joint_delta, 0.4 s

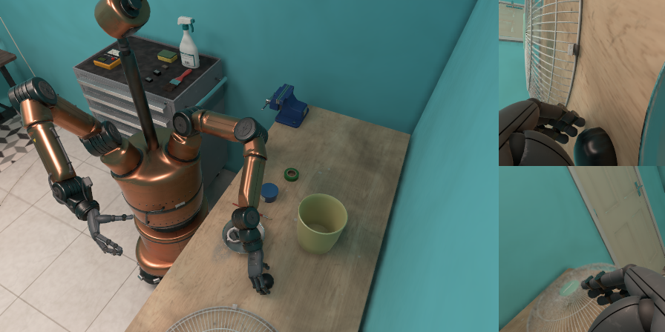R joints 0 12 -3 121 -58 -30 109, 542 -101 261, 35 90 -24, 92 -38 -7, 81, tips 13 -10 103, 18 89 104, 3 90 105, -11 90 102. L joints 32 57 42 80 69 -32 -159, 685 267 15, 29 45 -85, -86 51 -3, 74, tips 13 4 105, 18 -83 105, 3 -82 105, -10 -83 103. Torso joints 77. Camera 1104 76 1054, -65 21 -73, 31 95 0

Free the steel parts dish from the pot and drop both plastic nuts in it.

L500500500499505499500480t500488500i500513500m500512500r500511500
